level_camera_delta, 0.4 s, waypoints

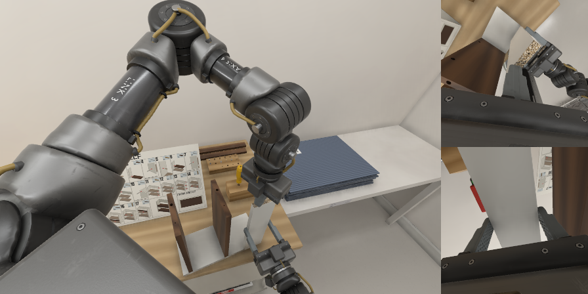R 126 609 281, -36 -1 93, -93 0 -36, 75. L 107 447 280, 0 100 1, 69 0 -72, 0. Base. Head 32 42. Camera 774, 0 67 75, 100 0 0

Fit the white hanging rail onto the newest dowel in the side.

R500500500498499500515 L500522503499500500501 B500500500
